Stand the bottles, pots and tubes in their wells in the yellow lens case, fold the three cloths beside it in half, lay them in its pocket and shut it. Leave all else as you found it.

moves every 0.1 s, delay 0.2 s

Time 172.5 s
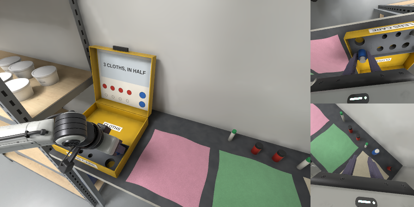C541 R635603291490591541597500523044e630563193 L465626329516591539408500538039e384559276 E503541

L494469497499502500500
L483470493497505501500
L472473487496508502503
L465478484495511502500
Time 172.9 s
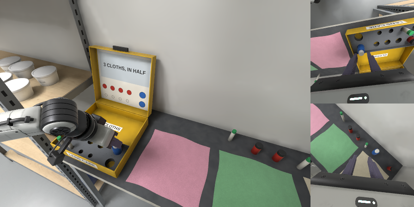C541 R635603291490591541597500523044e630563193 L461615327517592537409500542039e380553273 E503541

L462482482495512503504
L461484482495512504500
L461485483495511504500
L467487485495509503500
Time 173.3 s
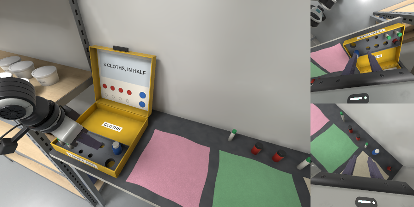C541 R635603291490591541597500523044e630563193 L445606319518594527418500557043e370546259 E503541

L474490488496508502500
L482493493498506502500
L488496495498503502500
L494499498499501501500
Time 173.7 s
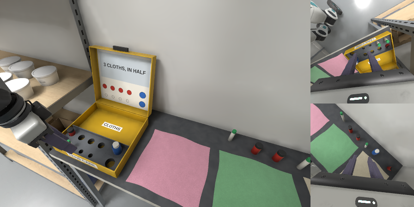C541 R635603291490591541597500523044e630563193 L432601314518596520426500567043e366542249 E503541

L499500500
hold
hold
L500500500 B500500501
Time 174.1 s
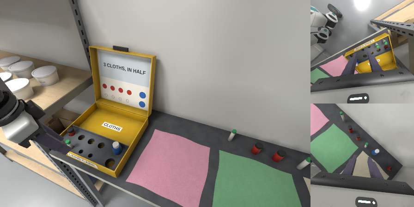C541 R635603291490591541597500523044e630563193 L432601314518597519426500567043e366542248 E503541

B500500510
B500500525
L499500500 B500500542
R499500501 B500500555
R499500501 L499500499 B500500562
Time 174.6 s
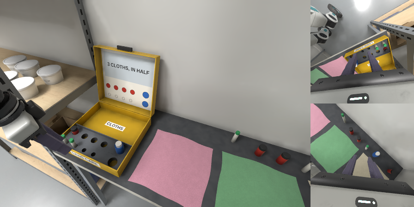C541 R635603291490591541597500523044e629563193 L431601314517597519426500567043e366542248 E503541

B500500564
B500500560
B500500551
B500500537
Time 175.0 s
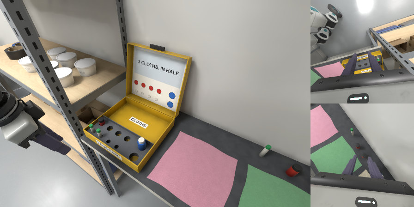C541 R635603292490591541597500523044e630563193 L431601313518596519426500567043e366542248 E503541

B500500520
R501500499 L501500500
L501500501
hold
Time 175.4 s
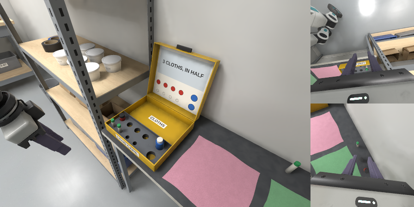C541 R635603292490591541597500523044e630563193 L431601313518596519426500567043e366542248 E503541

hold
hold
R500504500
R500509500
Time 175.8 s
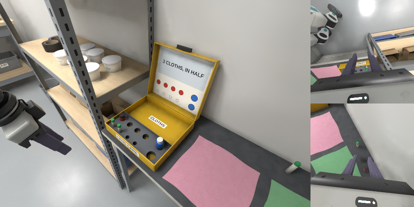C541 R635603291490591541597500523044e630563193 L431601314518597519426500567043e366542248 E503541

R500515500501500500500
R500520501
R499524501502500501500e495507495
R499526501e494509494
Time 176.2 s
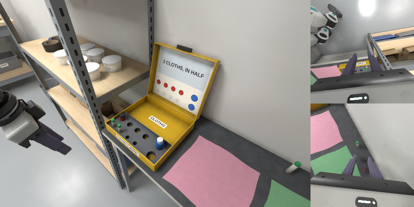C541 R635608292490590541597500523044e629563191 L431601314518597519426500567043e366542248 E503541

R500523501502500500500e495507495
R500518500501500500497e497504496
R500512500e498503498
R500507501
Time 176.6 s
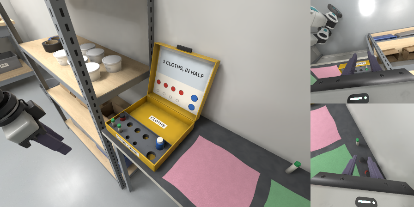C541 R634618292489589544597500523044e627566189 L431601314518597519426500567043e366542248 E503541

R499504500501500500497
R500501500
R500500500500500500500
hold
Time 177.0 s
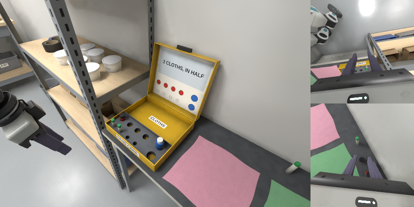C541 R634621292489589544597500523041e626567189 L431601314518597519426500567043e366542248 E503541

R500500500
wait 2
R500503500
R500506500
R500510500
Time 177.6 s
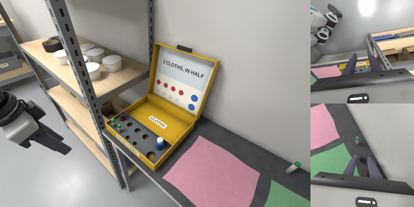C541 R634621292489589544597500523041e626567189 L431601314518597519426500567043e366542248 E503541

R500514500
R501514500
R500512500
R500508500e499504500
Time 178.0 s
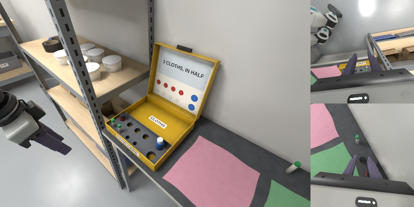C541 R634626292489589544597500523041e626567189 L431601314518597519426500567043e366542248 E503541

R500505500
R500502500
hold
R500500500500500500496
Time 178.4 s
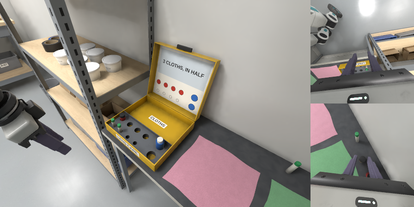C541 R634629292489589544597500523041e626567189 L431600314518597519426500567043e366542248 E503541

hold
hold
R500500500500500500496
hold
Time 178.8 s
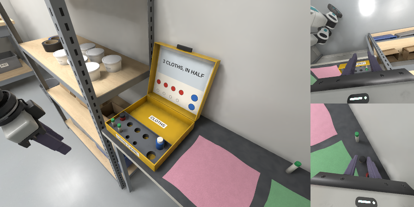C541 R634629292489589544597500523037e626567189 L431600314518597519426500567043e366542248 E503541

R500500500500500500496
hold
R500500500500500500496
hold
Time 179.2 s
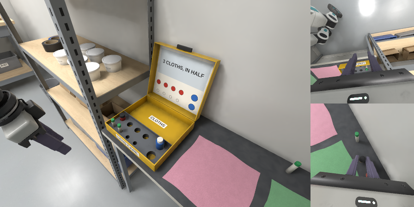C541 R634629292489589544597500523025e626567189 L431600314518597519426500567043e366542248 E503541

R500500500500500500496
hold
R500500500500500500496
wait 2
R500492500
R500483500
R499473500e501497501
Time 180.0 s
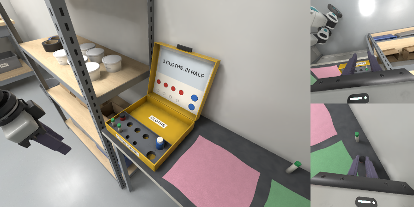C541 R634628292489589544597500523024e626567189 L431600314518597519426500567043e366542248 E503541

R498464502e503496504
R489462508500499500500e507492509
R477466515500497500500e511489515
R468477523500496500500e513487520
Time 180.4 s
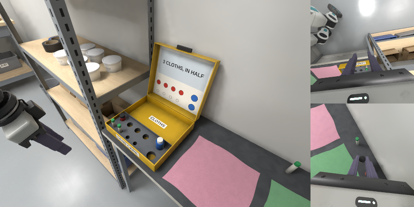C541 R634616293489589544597500523024e628565191 L431601314518597519426500567043e366542248 E503541

R461490527500495500500e516476526
R458496529500494500500e517466530
R457499528500494501500e515462534
R456500529501495501500e512464538
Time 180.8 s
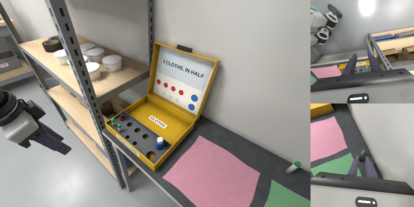C541 R618607303487589543595499530024e635554202 L431600314518597519426500567043e366542248 E503541

R455501529501495501500
R456500528501494500500
R455499526501494500500
R454500524500495501500
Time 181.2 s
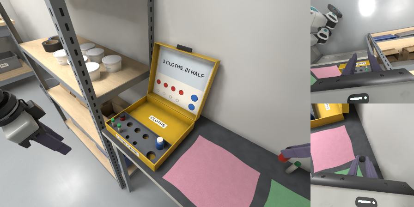C541 R599607316483589542593500537024e638540221 L431600314518597519426500567043e366542248 E503541

R454500524500495501500
R454499523501495500500
R453499521501495500500
R452499520501494501500
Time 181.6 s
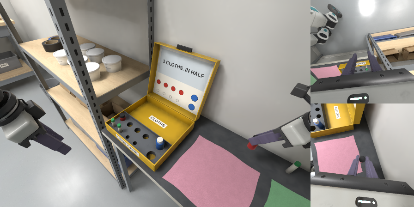C541 R578607327480589540589500545024e635531243 L431600314517597519426500567043e366542248 E503541

R452500519500494501500
R452499519500495500500e475490542
R452499518501495500500e471489540
R451499517501495500500
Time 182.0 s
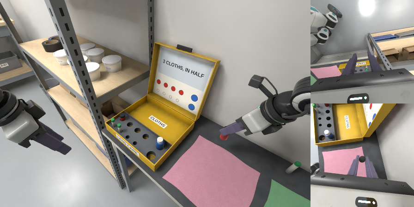C541 R557607335476589538585500552024e624527263 L431600314517597519426500567043e366542248 E503541

R451499517501495501500
R452499516500495501500
R452499515500495500500
R451499515501495500500e462498527
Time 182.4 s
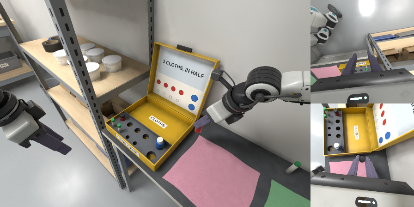C541 R533607344473589536580501559024e610525278 L431601314517597519426500567043e366542248 E503541

R450499515501495500500e461499524
R451499515501495500500e460504522
R451499515501495501500e459505519
R451499515500495501500
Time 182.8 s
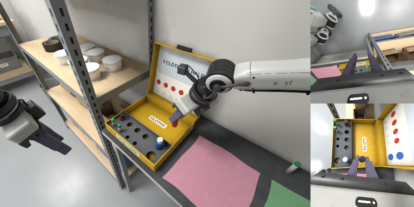C541 R513607350471590534576500565024e592526290 L431601314517597519426500567043e366542248 E503541

R451498515501495500500
R451499515501496500500
R451501515501496501500
R453509514501495501500
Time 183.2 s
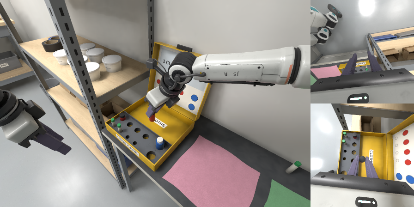C541 R491606356469590532571500570024e572529296 L431600314517597519426500567043e366542248 E503541

R459517513501496500500
R475525508501498500500
R492528504
R501523502
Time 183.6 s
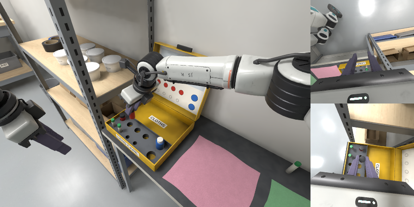C541 R471613361466590529566500575024e553538297 L432600314518597519426500567043e366542248 E503541

R501514501
R500507500
hold
hold
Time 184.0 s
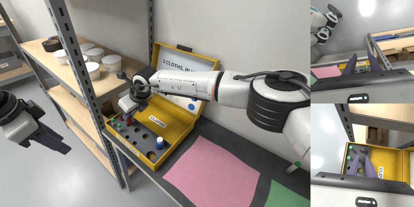C541 R471620362466589530566500575024e552542297 L431600314518597519426500567043e366542248 E503541

R501500500
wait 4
R500501499
R500503499
R500504500
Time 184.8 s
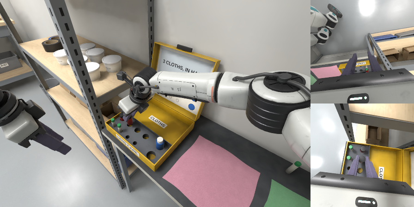C541 R471621362466589530566500575024e552542297 L431600314518597519426500567043e366542248 E503541

R500504500
R500504500
R500505500
R500506500
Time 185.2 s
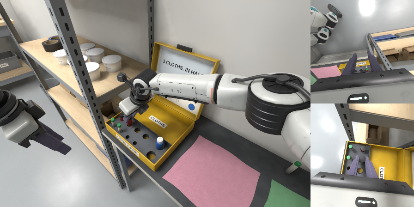C541 R471622362466589530566500575024e552543297 L431600314518597519426500567043e366542248 E503541

R500506500
R500505500
R500505500
R500506500
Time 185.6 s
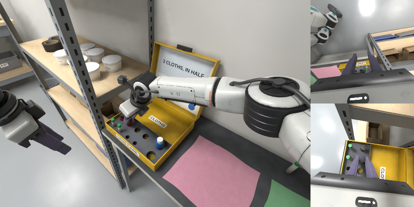C541 R471625362466589530566500575024e551545297 L431600314518597519426500567043e366542248 E503541

R500505500
R500504500
R500503500
hold
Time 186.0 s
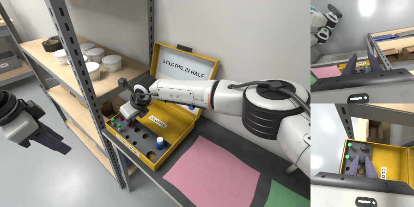C541 R471627362466589530566500575024e551546297 L431600314518597519426500567043e366542248 E503541

hold
R500500500500500500510
R500500500500500500506
hold
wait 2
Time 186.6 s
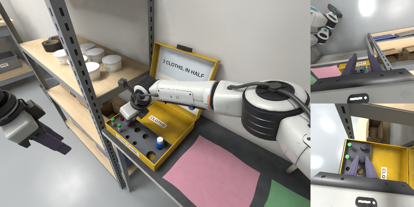C541 R471627362466589530566500575034e551547297 L431600314518597519426500567043e366542248 E503541

hold
hold
hold
R500493500
R501484500
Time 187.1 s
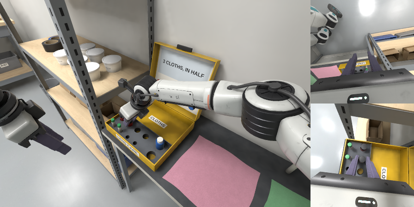C541 R471627362466589530566500575030e551547297 L431600314518597519426500567043e366542248 E503541

R503474499
R508469497500501500500
R523475493500504500500
R539485490499508500500e539476500
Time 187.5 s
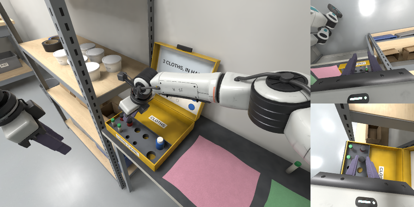C541 R473617361466589531567500574030e555540297 L431600314518597519426500567043e366542248 E503541

R546493487499509500500e542478497
R547498486499509500500e542483494
R548499486499509499500e541485491
R548499487499509499500e538486489
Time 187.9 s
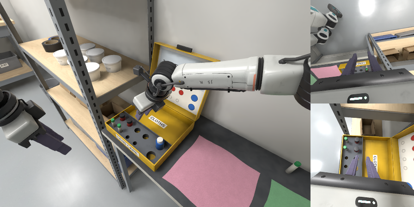C541 R494613355471589535577500564030e573530296 L431601314518597519426500567043e366542248 E503541

R548499486499509500500
R548499486499509500500
R548499487499509499500
R548499486499509499500
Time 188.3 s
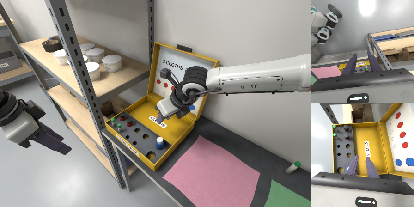C541 R515612349476589538585500552030e591525290 L431601314518597519426500567043e366542248 E503541

R547498486499509499500e533493479
R548499486499509499500e532494477
R547499487499509499500e532497475
R547499486499509499503e531499473
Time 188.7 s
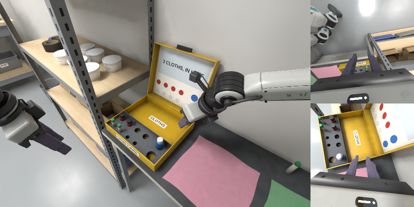C541 R534611344481589541591500542030e606523281 L431601314518596519426500567043e366542248 E503541

R547499486499509500500e531501470
R547499486499509500500e529501468
R547498485499509499500e527505467
R547498484499509499500e528515464
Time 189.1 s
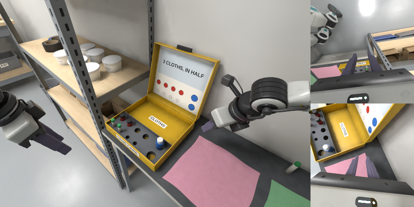C541 R555610338487590542596501529030e620523267 L431601314518597519426500567043e366542248 E503541

R547499484500509499500
R547499484500509499500
R546498483499509500500
R546498482499509500500
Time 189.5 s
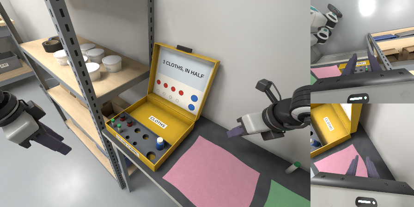C541 R578610330494590543599500514033e632530250 L431601314518597519426500567043e366542248 E503541

R546498481499510500500
R545498481499510499500
R545498480499509499500
R545499479500509500500
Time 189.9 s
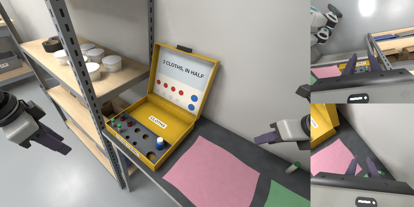C541 R596609322499590543600500501033e637536231 L431601314518597519426500567043e366542248 E503541

R545502479500510500500
R542507481499509499500e498516469
R531515488499506499500e498512482
R518521496500504500500e499504494
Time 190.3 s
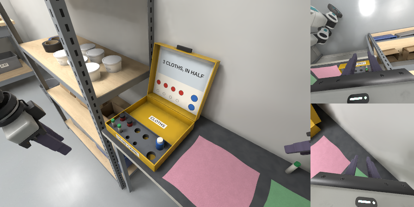C541 R618610313506591542599500486033e638543214 L431601314518597519426500567043e366542248 E503541

R509519500
R503513501
R500506501
hold
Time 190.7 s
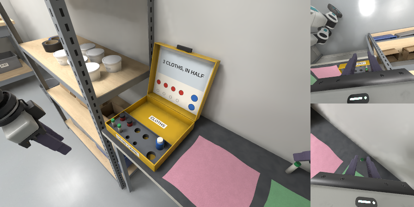C541 R621618312506591542599501484033e638544213 L431601314518597519426500567043e366542248 E503541

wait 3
R500503500
R500507500
R501511500
R501514500
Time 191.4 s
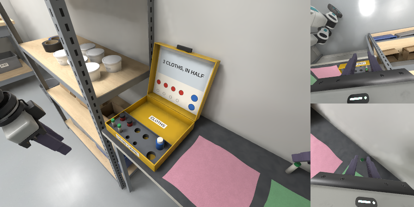C541 R621619312507591542599500484033e638544214 L431601314518597519426500567043e366542248 E503541

R500514500
R500512500
R500509500
R500506500
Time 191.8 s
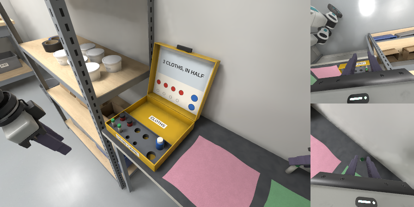C541 R621625313507591542599500484033e638543215 L431601314518597519426500567043e366542248 E503541

R500503500
hold
hold
R500500500500500499496
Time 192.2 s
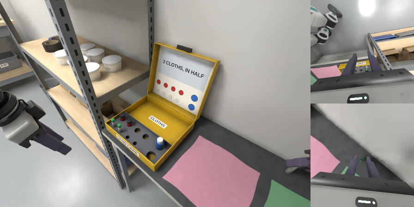C541 R621627312507591542599501484033e638543216 L431601314518597519426500567043e366542248 E503541

hold
hold
hold
R500499500500500501496
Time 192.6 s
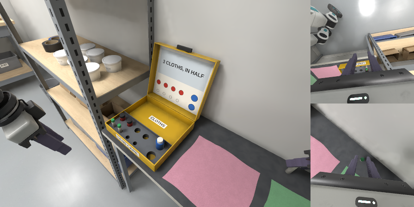C541 R621627312507590542599500484029e638543216 L431601314518597519426500567043e366542248 E503541

hold
R500500500500500500496
hold
R500500500499500500496
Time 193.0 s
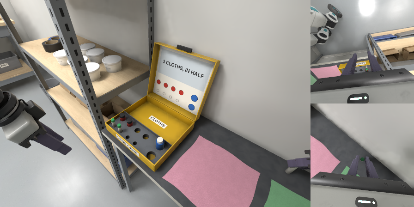C541 R621627312507591542599500484021e638543216 L431601314518597519426500567043e366542248 E503541

hold
R500500501500500500496
R500500500
R500500500500500500496
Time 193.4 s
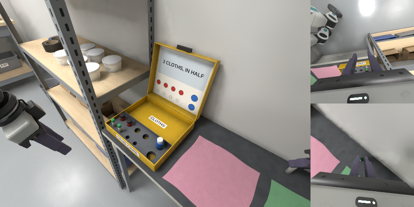C541 R621627312507591541599500483015e638543216 L431601314518597519426500567043e366542248 E503541

hold
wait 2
R500493500
R500484500
R500472499
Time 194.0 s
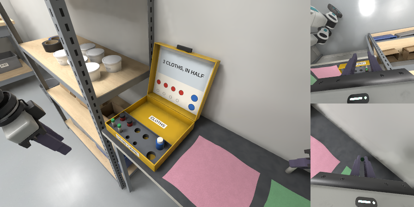C541 R621626312507591541599500483014e638543216 L431601314518597519426500567043e366542248 E503541

R498464500
R488462505500497500500
R477465511500495500500
R465477516500492500500
